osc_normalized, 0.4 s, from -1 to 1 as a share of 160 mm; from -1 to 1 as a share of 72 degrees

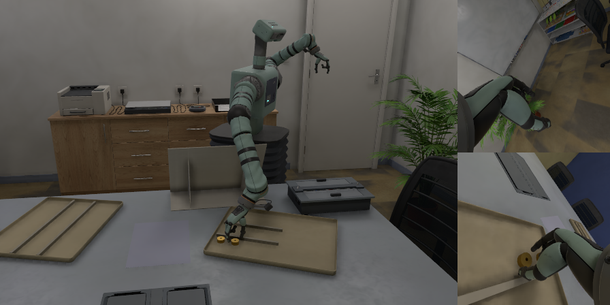R 193 -764 29, 0 1 -100, -61 -79 -1, 24, tips 13 14 105, 13 64 105, 5 36 62. L 261 462 489, 0 0 -100, -100 0 0, 34, tips 12 -7 105, 12 -72 105, 5 -37 62. Base. Camera 632 -1883 742, -36 88 -31, 92 38 0

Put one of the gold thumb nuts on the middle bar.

[-0.003, -0.001, -0.056, 0.000, 0.000, 0.000, 0.40, 0.000, 0.000, 0.000, 0.000, 0.000, 0.000, 0.000, 0.000, 0.000, 0.000, 0.000, 0.000, 0.000, 0.000, 0.000, 0.15, 0.000, 0.000, 0.000, 0.000, 0.000, 0.000, 0.000, 0.000, 0.000, 0.000, 0.000, 0.000]
